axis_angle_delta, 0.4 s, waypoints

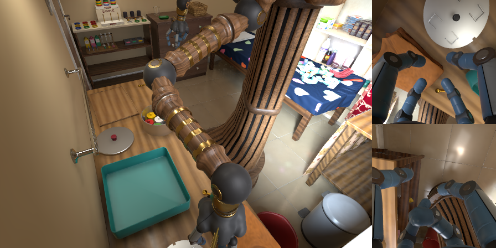R 480 -362 220, 14 -1 -99, -99 5 -14, 19, tips 0 -64 179, 23 0 179, 0 -26 113, -22 -1 179. L 149 899 152, 0 -1 -100, 86 52 -1, 59, tips 0 44 179, 35 0 180, 0 -35 180, -35 0 180. Base. Camera 215 1134 798, 9 -73 -67, -99 -14 1

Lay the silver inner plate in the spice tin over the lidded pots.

right position: 0.0 -0.3 0.0; rotation: -0.67 0.30 -0.69 0.4; gripper: 1.9; thumb: 0.0 0.0 0.0; index: 0.0 0.0 0.0; middle: 0.0 0.0 0.0; ring: 0.0 0.0 0.0
left position: 4.3 4.1 -3.2; rotation: 0.11 0.02 0.99 4.8; gripper: 3.1; thumb: 0.0 -1.4 -0.4; index: -1.8 0.0 -0.6; middle: 0.0 1.8 -0.6; ring: 1.7 0.0 -0.6
base: 0.0 0.0 0.0
